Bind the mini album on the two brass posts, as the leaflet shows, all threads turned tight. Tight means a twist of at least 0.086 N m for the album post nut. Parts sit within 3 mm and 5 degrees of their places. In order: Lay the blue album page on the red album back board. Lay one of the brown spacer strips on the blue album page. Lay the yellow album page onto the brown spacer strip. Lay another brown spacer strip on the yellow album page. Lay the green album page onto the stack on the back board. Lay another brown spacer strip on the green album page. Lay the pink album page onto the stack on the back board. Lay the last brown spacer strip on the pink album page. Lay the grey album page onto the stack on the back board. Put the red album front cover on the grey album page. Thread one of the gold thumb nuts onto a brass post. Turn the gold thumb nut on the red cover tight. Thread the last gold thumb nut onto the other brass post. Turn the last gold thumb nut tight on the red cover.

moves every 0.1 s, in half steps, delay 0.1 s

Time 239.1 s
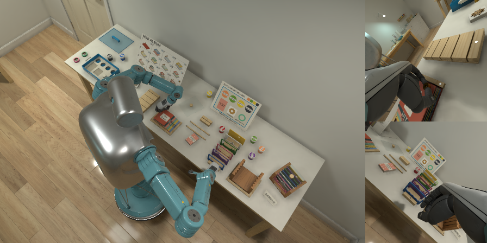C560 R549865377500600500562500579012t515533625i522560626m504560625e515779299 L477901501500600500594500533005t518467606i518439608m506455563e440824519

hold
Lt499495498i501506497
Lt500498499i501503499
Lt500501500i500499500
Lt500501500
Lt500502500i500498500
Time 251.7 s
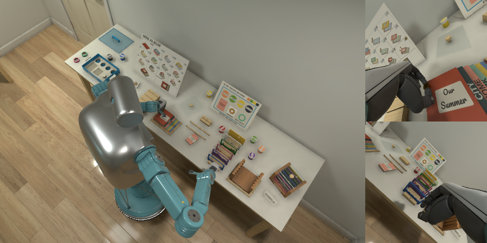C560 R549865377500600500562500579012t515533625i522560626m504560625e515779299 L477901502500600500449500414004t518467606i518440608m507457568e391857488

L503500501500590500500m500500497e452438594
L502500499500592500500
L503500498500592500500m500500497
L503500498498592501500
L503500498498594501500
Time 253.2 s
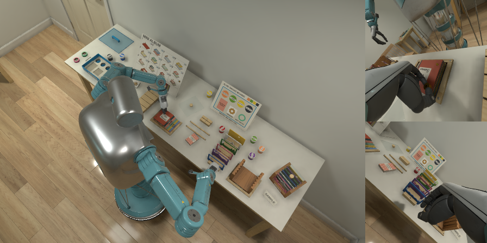C560 R549865377500600500562500579012t515533625i522560626m504560625e515779299 L478901502500600500491500600004t520467607i518441608m507456563e414827526

L499500494500594500500e584500482
L500500496501590502500
L498500497501584502500
L498500497500574500500
L496500498500564500500
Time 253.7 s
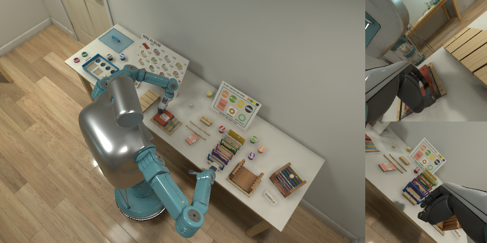C560 R550865377500600500562500579012t515533625i522560626m504560625e515779299 L478901501500600500563500577004t520467607i518441609m507456563e432827522

L499500498500552500500
L499500498501544502500
L500500500501530502500t498483491i504517489m500499500
hold
hold
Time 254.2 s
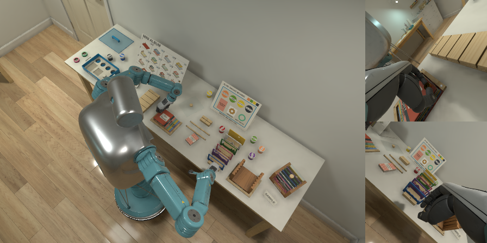C560 R549865377500600500562500579012t515533625i522560626m504560625e515779299 L477901501499600500585501553005t521467607i518440609m507455563e437826519

Lt498484491i504516489
Lt498492496i502509495
Lt500501500i500501500
Li500499500
Lt500502500i500498500
L500500500t500503501i500497500
Lt500504501i500497499
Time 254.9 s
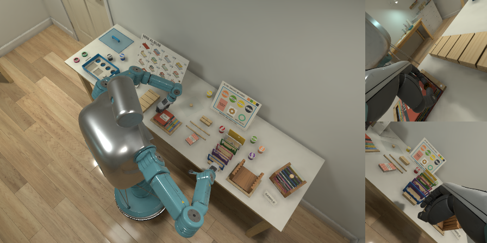C560 R549865377500600500562500579012t515533625i522560626m504560625e515779299 L477901501499600500585501553008t521469607i518439609m507455563e437826519

Lt500502500
Lt498500499i499498499m500501505
Lt497499499m500500506
Lt497499499m500500506
Lm500500506
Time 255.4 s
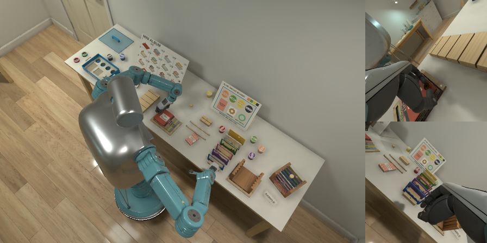C560 R549865377500600500562500579012t515533625i522560626m504560625e515779299 L477901501499600500585501553011t519471607i517435608m507455568e437826519

hold
Lt499500500m500501504
L500488500t499504500i500496500
L500468500e493482516
L500444500e491472524
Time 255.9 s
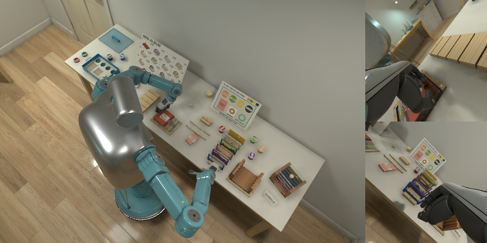C560 R549865377500600500562500579012t515533625i522560626m504560625e515779299 L477899501499600500585501553013t517473606i517433608m507456574e437825521

L500428500500500500500e489468525
L500414500e489460525
L500404500e494444526
L500414500e498442524
L500436500e501452518
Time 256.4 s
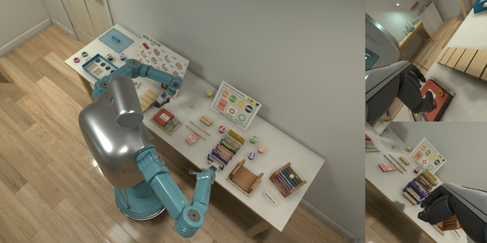C560 R549865377500600500562500579012t515533625i522560626m504560625e515778299 L477877501500600501585500553016t517475606i517431608m507456574e435813527

L500464500e501470511
L500486500e502486503
hold
hold
hold
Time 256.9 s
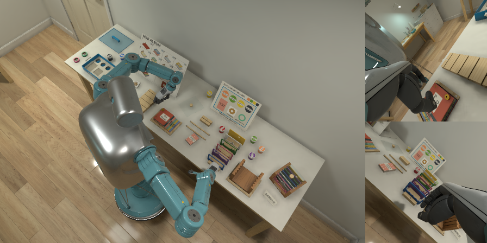C560 R549865377500600500562500579012t515533625i522560626m504560625e515779299 L477871501499600500585500553016t517475606i517431608m507456574e435809529

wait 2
Lt516492503i499490505m499500508
Lt538474500i500464509m498486535
Lt546456488i505440498m497441550
Lt533444473i507441484m498398521
Lt503444467i508467484m500411494
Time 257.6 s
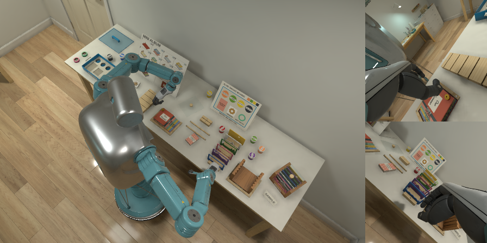C560 R549865377500600500562500579012t515533625i522560626m504560625e515779299 L477871501499600500585500553027t562444604i519381614m504422624e435809529

Lt493464475i506490492
Lt490483488i503496496m501488491
Lt498501502i498509509m500508505
Lt495515511i491540525m499546518
Lt486529515i492573526m500589499
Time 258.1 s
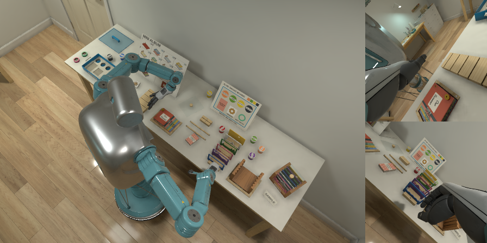C560 R549865377500600500562500579012t515533625i522560626m504560625e515779299 L477871501499600500585500553023t561400576i524365606m504359613e435809529

Lt474540508i495573514m502588461
Lt468540496i499552499m503552454
Li501526495m502515470
Lt486518496i501510498
Lt494505497m500501494
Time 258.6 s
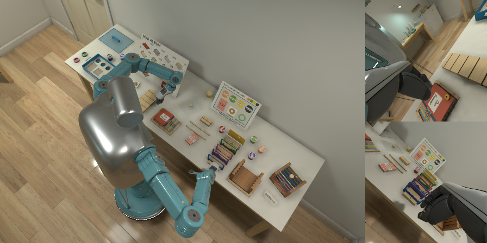C560 R549865377500600500562500579012t515533625i522560626m504560625e515779299 L477871501499600500585500553000t526450583i517450625m506456579e435809529

L498500501t498503499
L492500507502492496500t499502498i500501500m500500497
L486502512504482495500t499502499
L479504519506474494500
L474506524507468492500
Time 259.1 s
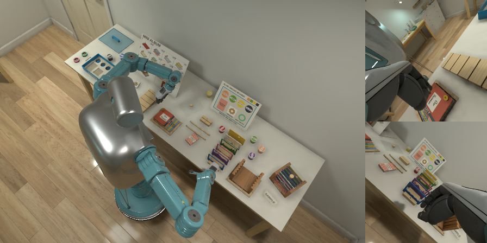C560 R549865377500600500562500579012t515533625i522560626m504560625e515779299 L475871503502600502580497560000t521456581i517452625m506457574e430808531

L473506525508464491500
L473506525508464491500
L473508525508464491500
L472508527508464491500
L471506526508464491500
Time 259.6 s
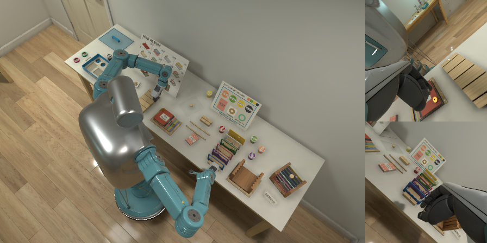C560 R549865377500600500562500579012t515533625i522560626m504560625e515779299 L468873510508599512556486582000t521456581i517452625m506457574e413807535

L473506525508464491500
L473506525509464492500
L473506525508464491500
L473506525508464491500
L473508525507464492500
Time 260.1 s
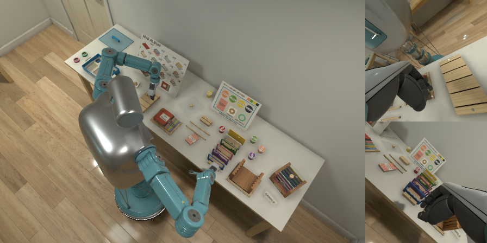C560 R549865377500600500562500579012t515533625i522560626m504560625e515779299 L461874517510597523524475594000t521456581i517452625m506457574e397804535

L473508525508466491500
L473506525508466491500
L474506524508464491500
L474506524508464491500
L474506526508464491500
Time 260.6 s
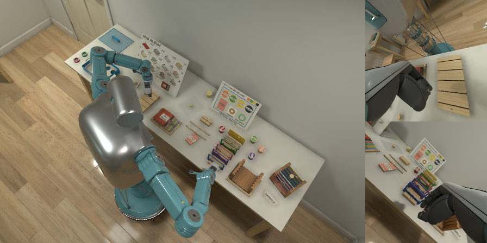C560 R549865377500600500562500579012t515533625i522560626m504560625e515779299 L454876524509594534491467594000t521456581i517452625m506457574e383799533

L474508526508464491500
L474508526509464492500
L474506524509464492500
L474506524508464491500
L473508525508466491500
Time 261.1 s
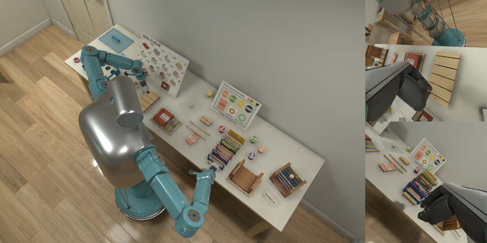C560 R549865377500600500562500579012t515533625i522560626m504560625e515779299 L447878531503590544458462582000t521456581i517452625m506457574e373794529

L474508526508466491500
L475506525508464491500
L475506525508464491500
L474508526508464491500
L474508526508464491500
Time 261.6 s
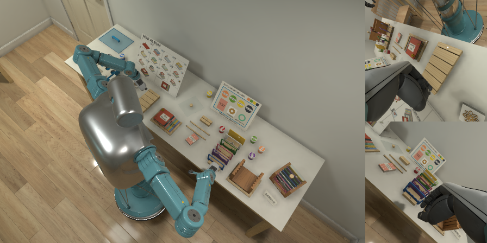C560 R549865377500600500562500579012t515533625i522560626m504560625e515779299 L439880538495586550431461560000t521456581i517452625m506457574e366790526

L475506525508464491500
L475506525508464491500
L474506526509464492500
L474506526509464492500
L475506525508464491500
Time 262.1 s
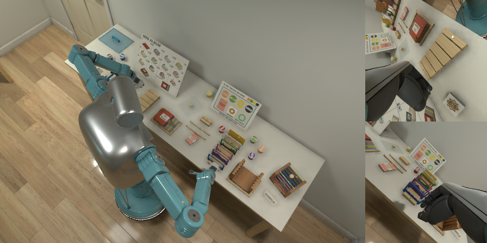C560 R549865377500600500562500579012t515533625i522560626m504560625e515779299 L432881545484583554412463531000t521456581i517452625m506457574e363787524

L476506527508464491500
L475506528508462491500
Re499500498 L475508528508462491500e493508495
L476508527508464491500
L476506527508464491500
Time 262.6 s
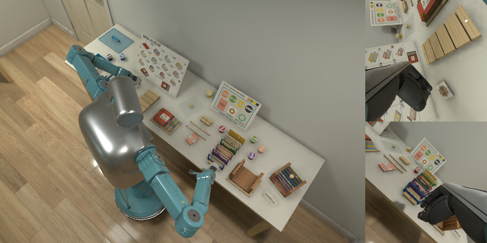C560 R549865377500600500562500579012t515533625i522560626m504560625e515779299 L425883553473581553405470497000t521456581i517452625m506457574e361788523

L474506526509464492500
L475506528509464492500
L476506527508464491500
L475506528508464491500
L475506528508464491500
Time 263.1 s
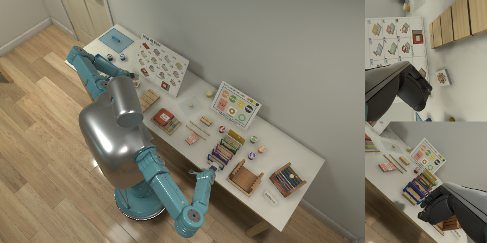C560 R549865377500600500562500579012t515533625i522560626m504560625e515779299 L418885560463579548409480464000t521456581i517452625m506457574e362789523

L474508526509464492500
L475508525509464492500
L475506528508464491500
L475506528508464491500
L475506528509464492500
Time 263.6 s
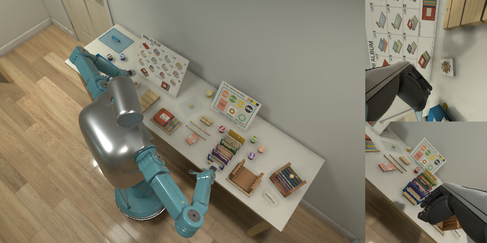C560 R549865377500600500562500579012t515533625i522560626m504560625e515779299 L410886567454579541425491434000t521456581i517452625m506457574e365792525

L475506528509464492500
L475506528508464491500
L473508529508466491500
L468522529508472493500
L465536527505480497500
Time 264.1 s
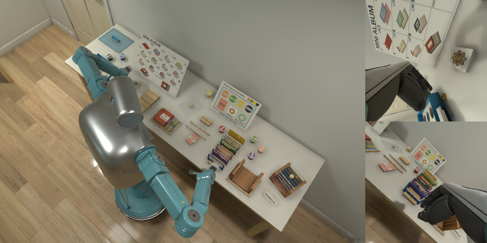C560 R549865377500600500562500579012t515533625i522560626m504560625e515779299 L403889574449580532450502414000t521456581i517452625m506457574e369795527

L468540520
L478532515502498499500
L488518507
L497506502
hold
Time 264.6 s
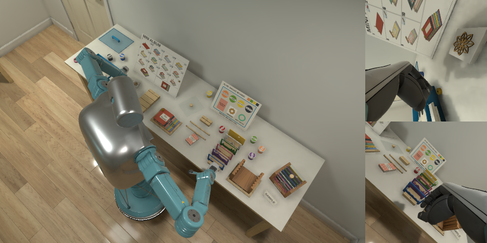C560 R549865377500600500562500579012t515533625i522560626m504560625e515779299 L397896578448580530456504410000t521456581i517452625m506457574e372798528

hold
L493512504
L483522507499500498500
L480524509
L484522509
